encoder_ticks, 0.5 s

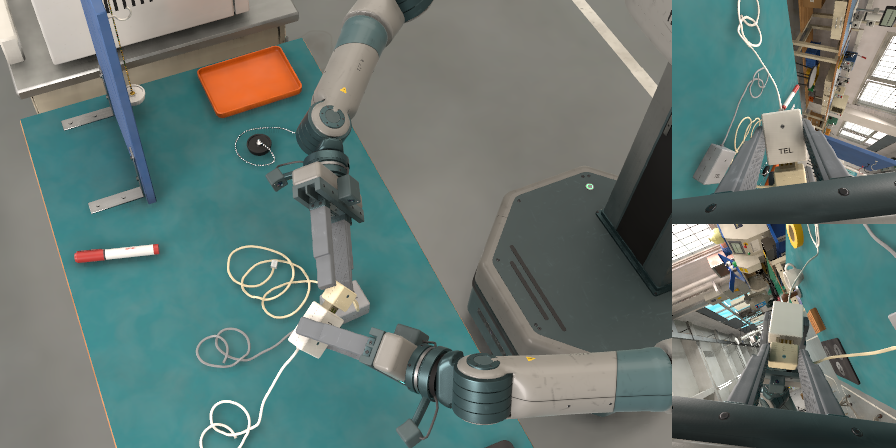R joints 62 10 -69 65 -53 23 52, 780 198 164, 32 94 -13, -53 6 -85, 39. L joints 58 44 -55 70 -62 43 -128, 827 248 139, 53 -75 -38, 52 -7 85, 49. Torso joints 685. Camera 1038 789 1254, -23 -52 -82, -92 39 1
2755,2162,1261,2788,1443,2315,2640,39,2704,2550,1426,2846,1342,2541,597,49,685

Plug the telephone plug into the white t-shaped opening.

2751,2135,1283,2738,1449,2336,2608,29,2704,2550,1427,2847,1343,2543,594,39,685
